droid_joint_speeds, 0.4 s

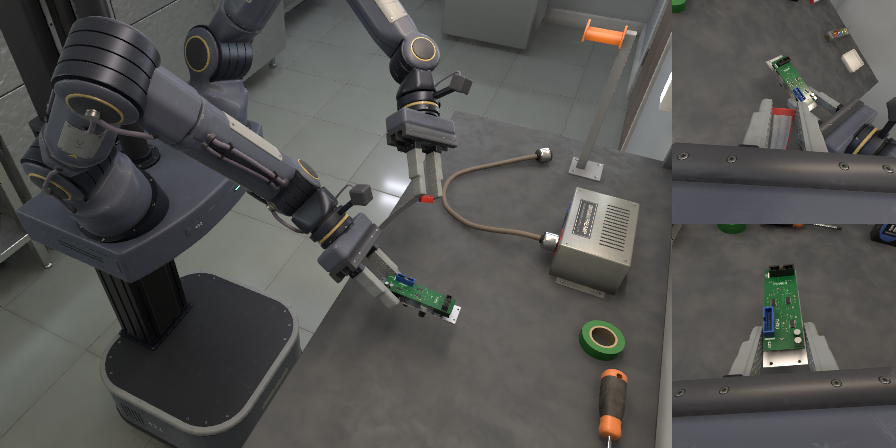R joints -4 44 13 112 46 -46 115, 597 -124 927, 83 -8 -56, 4 -98 20, 40. L joints -10 36 -2 94 59 31 110, 591 8 1026, 42 -72 -55, -58 -68 45, 24. Torso joints 505. Camera 761 -645 1576, -33 65 -69, 89 45 0

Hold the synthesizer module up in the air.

[0.04, -0.27, -0.18, -0.08, 0.02, 0.75, -0.73, 1.00, 0.00, 0.00, 0.00, 0.00, 0.00, 0.00, 0.00, 1.00, 0.000]
